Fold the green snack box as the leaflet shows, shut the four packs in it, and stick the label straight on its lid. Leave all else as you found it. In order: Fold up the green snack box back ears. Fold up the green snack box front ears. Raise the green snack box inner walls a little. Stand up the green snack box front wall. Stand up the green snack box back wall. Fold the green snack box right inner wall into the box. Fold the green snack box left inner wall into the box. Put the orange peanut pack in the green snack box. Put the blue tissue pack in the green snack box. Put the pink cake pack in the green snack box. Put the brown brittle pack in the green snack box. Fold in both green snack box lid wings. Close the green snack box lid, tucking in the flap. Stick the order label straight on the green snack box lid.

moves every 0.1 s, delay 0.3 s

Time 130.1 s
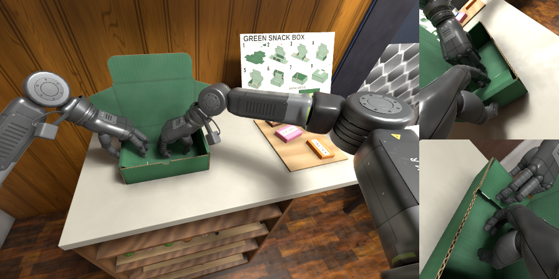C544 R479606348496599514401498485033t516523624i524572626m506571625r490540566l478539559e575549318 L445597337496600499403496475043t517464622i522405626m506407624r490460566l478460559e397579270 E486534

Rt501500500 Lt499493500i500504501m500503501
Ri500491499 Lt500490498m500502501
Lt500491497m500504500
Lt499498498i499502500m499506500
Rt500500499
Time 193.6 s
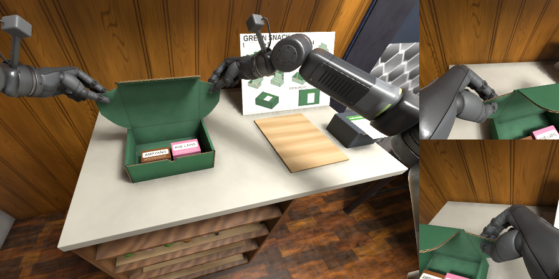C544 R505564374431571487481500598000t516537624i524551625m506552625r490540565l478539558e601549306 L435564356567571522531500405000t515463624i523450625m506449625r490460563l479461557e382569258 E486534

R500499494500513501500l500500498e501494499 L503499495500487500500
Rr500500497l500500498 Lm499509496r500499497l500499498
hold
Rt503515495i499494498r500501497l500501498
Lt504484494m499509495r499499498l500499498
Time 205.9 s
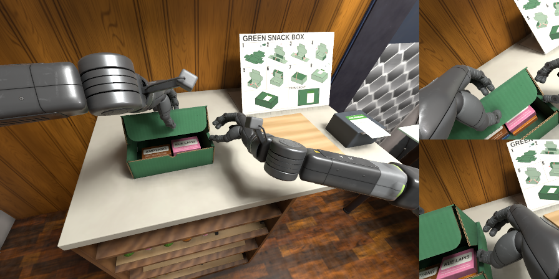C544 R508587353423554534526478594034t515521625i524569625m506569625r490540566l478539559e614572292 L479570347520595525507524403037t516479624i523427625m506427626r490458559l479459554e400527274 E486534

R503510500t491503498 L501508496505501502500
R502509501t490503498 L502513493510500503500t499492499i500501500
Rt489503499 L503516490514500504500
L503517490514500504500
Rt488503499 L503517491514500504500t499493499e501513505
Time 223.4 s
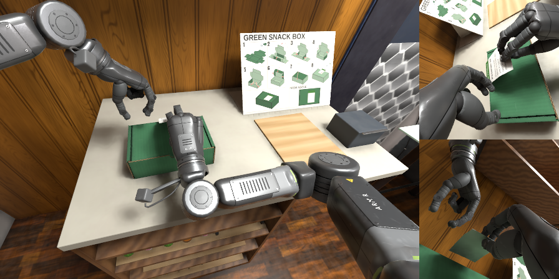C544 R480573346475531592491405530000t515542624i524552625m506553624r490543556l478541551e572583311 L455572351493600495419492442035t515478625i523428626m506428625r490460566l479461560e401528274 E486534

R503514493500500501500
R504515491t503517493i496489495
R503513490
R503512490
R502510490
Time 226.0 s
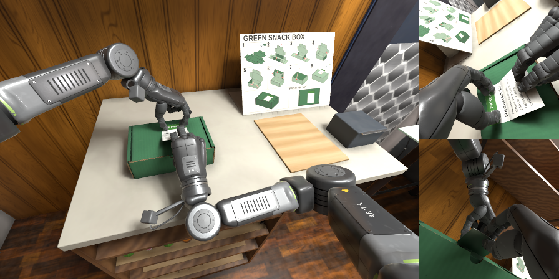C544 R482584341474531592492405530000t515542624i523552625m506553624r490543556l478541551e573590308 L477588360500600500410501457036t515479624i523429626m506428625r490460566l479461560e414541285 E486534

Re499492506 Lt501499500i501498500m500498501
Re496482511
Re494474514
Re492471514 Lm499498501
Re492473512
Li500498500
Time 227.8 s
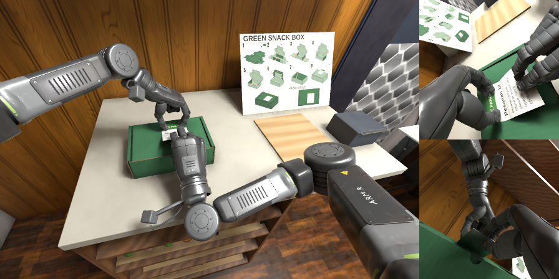C544 R482584341474531592492405530000t514541624i523553625m506553625r490543556l478541551e570578314 L476588360500600500410500457032t515477624i523430624m506431624r491460564l479461558e415541286 E486534

Rt501492500r500498506l501498505 Lt500499500i501498501m500497501r499499498l500499499
Rt501492500m500504500r500500505l500499504 Lt500500501r499499500
Rt501494500r500500503l501498503 Li500497501m500497501r500499502l500500501
Rt502496500i501501500r500500502l500499504 L501509498t499501501r500500503l500501502
Rt502498500r500500502l501499504 Ll500501503
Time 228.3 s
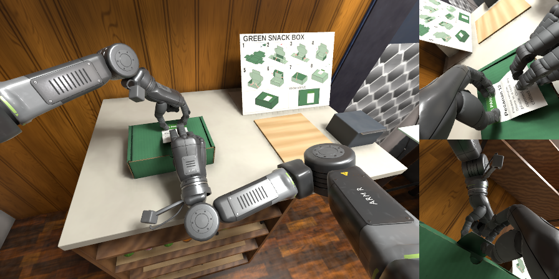C544 R482584341474531592492405530009t514535624i523559625m506559625r490541558l478540553e570579314 L477588360500600500410500457029t516476624i523432625m506432624r490460560l479460554e415541286 E486534

Rt501500500r500500502l500501503 Lt500501500i501497500m500498501r500500502
Rr500500502l501500501 Lr500500502
Rt501502500r500500502l500500501 Ll501500501
R500499498e502506498
Rt501503501r500499501e502509497 Lr500500501
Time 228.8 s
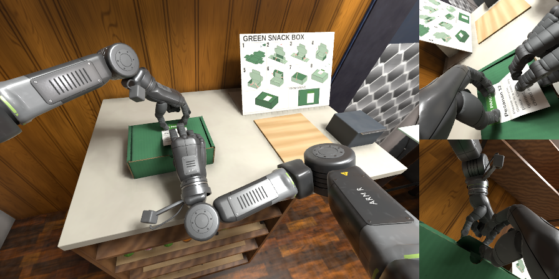C544 R482584341474531592492405530017t515529624i524561625m506561625r490541563l479539559e570579314 L477588360500600500410500457031t515477624i523431625m506431624r490459563l478460557e415541286 E486534

R500500497r500499501e503511496 Ll500500501
R501500498501500499500e502510495
R501501497t501502500e502510495
Re502508496
R500500497
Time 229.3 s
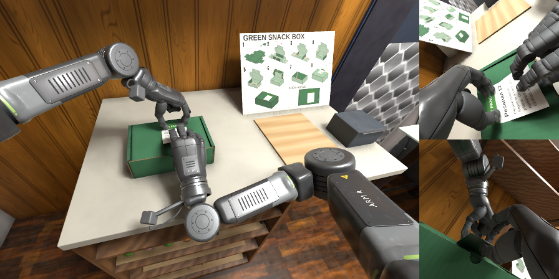C544 R482583340474531592492405530015t515532625i524561625m506561625r490540566l478539560e571581313 L477588360500600500410500457032t515477624i524430625m506431624r490459565l479460558e415541286 E486534

R501500496t501502499
R501500496
R501500495
R501499493t500503499
R502499491t500504499
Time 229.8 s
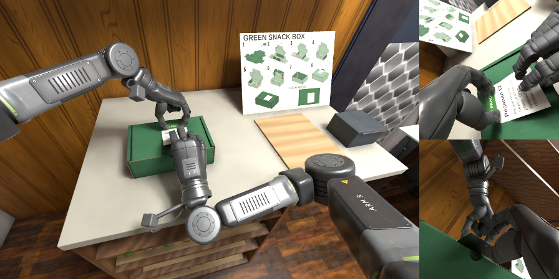C544 R482584339475531592491405529015t515532625i524561625m506561625r490540566l478539560e572585311 L477588360500600500410500457032t515477624i524430625m506431624r490459565l479460558e415541285 E486534

R502499491t499502499
R502500495t499499500
R501500497
hold
hold
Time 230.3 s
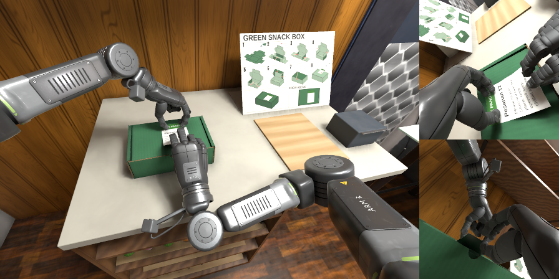C544 R483584337474530592491405529012t516534624i524561625m506561625r490540566l478539560e572585311 L477588360500600501410500457032t515477624i524430625m506431624r490459565l479460558e415541286 E486534

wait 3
R500500500
hold
hold
R500499500
hold
hold
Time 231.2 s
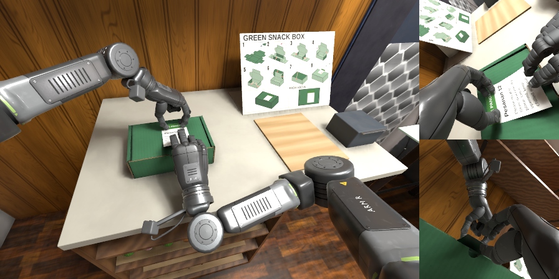C544 R483584336474531592491405529013t515533624i524561625m506561625r490540566l478539560e572586311 L477588360500600500410500457032t515477624i524430625m506431624r490459565l479460558e415541286 E486534

R503498492e502507496 L499509500
R507495483499500501500e505515491 L498508502
R511490472e507524486 L498508504500499500500
R514484466e506527483 L498508504
R514483465e504529481 L499507498
R512484469e502528480 L501507491
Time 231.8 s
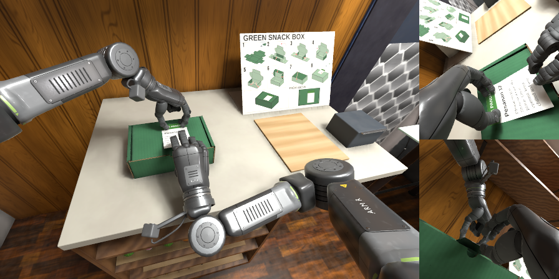C544 R484584334474531592491405530013t515533624i524561625m506561625r490540566l478539560e573588310 L477588360500600500410500457032t516477624i524429625m506431624r490459565l479460558e415541286 E486534

R507490481e500519486 L504507482
Re500509493 L506507476499500500500
L507507471
L507507470
L508507469e485494491
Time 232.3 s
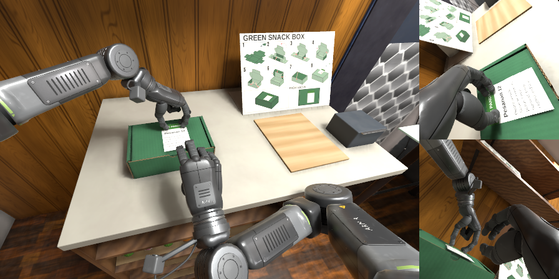C544 R490577319474532591492405531013t515533624i524561625m506561625r490540566l478539560e575601301 L477588359500600501410500456033t513477624i524429625m506430625r490459565l479460558e413541285 E486534

L507506470e487492491
L507506471
L506505474
L504505481
L502505490
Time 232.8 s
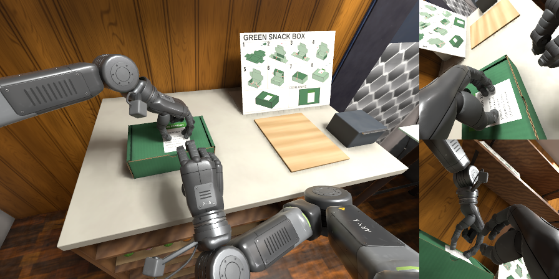C544 R490577319474531591492405530013t515533624i524561625m506561625r490540566l478539560e575601301 L481588346500600501410501456032t512476623i524429625m506430625r490459565l479460558e406536280 E486534

hold
hold
Rt500496500i500504500m501504500 L500494497m501498501
Rt500491500i500509500m501509500 L497483497t502502501i500499501r500500501
Rt500490500i500510500m500510500 L484474497499497499500t501503500i500498500m500497500l500501501
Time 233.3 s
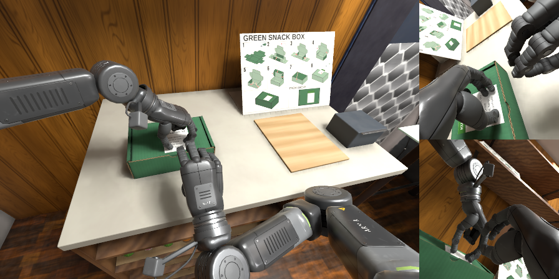C544 R490577319474531591492405530013t515533624i524561625m506561625r490540566l478539560e575601301 L483588340500600501410501456032t513476624i524429625m506430625r490459565l479460558e403535278 E486534

L467472496498494498500t500503500i500498500m500497500e480490483
L452476494496491498500e472492476
L444478493496490497500e469494472
R500499499 L442481493496489497500e469497470
L442481493496489497500
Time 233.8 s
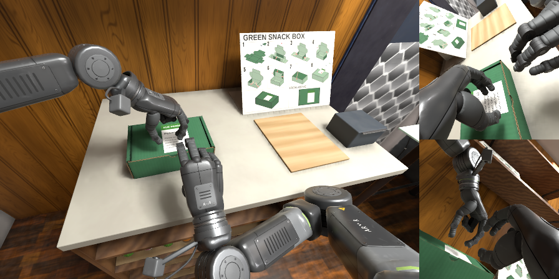C544 R490577319474531591492405530032t515524624i524570625m506571625r490540566l478539560e574601300 L477581339501600499412500453037t515479624i524427625m506427625r490459566l478461559e400532275 E486534

L443481493495489498500
L445481494496490498500
L452484495497491498500e484499479
L463488496497493498500
L479492497
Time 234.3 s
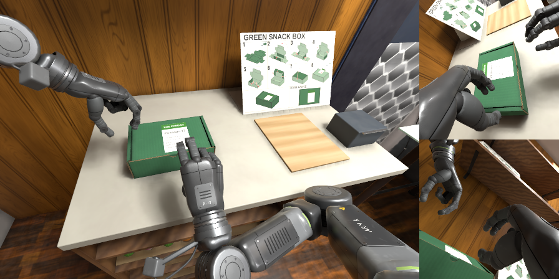C544 R490577319474531591492405530034t515523624i524571625m506571625r490540566l478539560e575601301 L448571335507599492422501437039t515480624i524426625m506426625r490459566l478461559e386531261 E486534

hold
hold
hold
L501499499
hold
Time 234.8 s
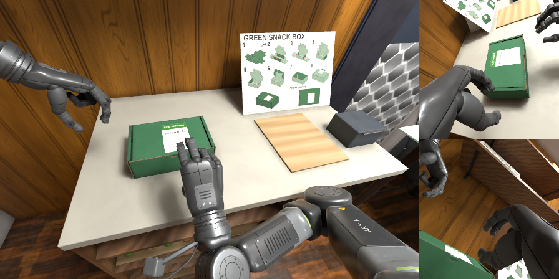C544 R490577319474531591492405530034t515523624i524571625m506571625r490540566l478539560e575601301 L435567334510599490428500431039t515480624i524426625m506426625r490459566l478461559e381531254 E486534

R501499498 L502499499
hold
hold
hold
hold
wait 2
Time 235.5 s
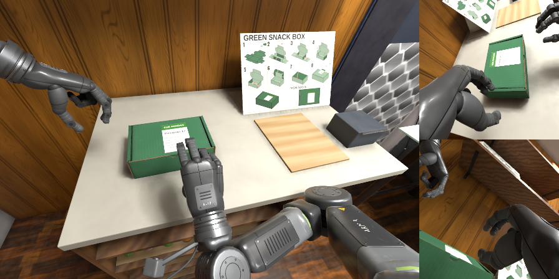C544 R490577318474531591492405530034t515523624i524571625m506571625r490540566l478539560e575601300 L435567334510599490428500431039t515480624i524426625m506426625r490459566l478461559e381531254 E486534

hold
hold
hold
hold
hold
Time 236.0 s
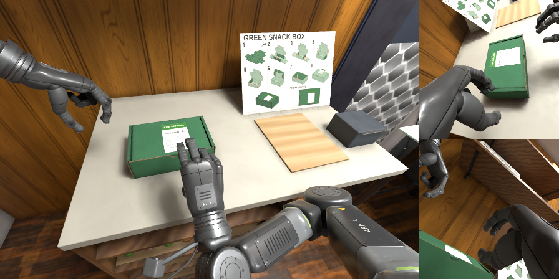C544 R490577318474531591492405530034t515523624i524571625m506571625r490540566l478539560e575601300 L435567334510599490428500431039t515480624i524426625m506426625r490459566l478461559e381531254 E486534

hold
hold
hold
hold
hold
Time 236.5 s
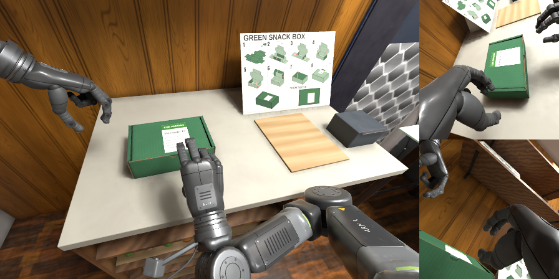C544 R490577318474531591492405530034t515523624i524571625m506571625r490540566l478539560e575601300 L435567334510599490428500431039t515480624i524426625m506426625r490459566l478461559e381531254 E486534

done
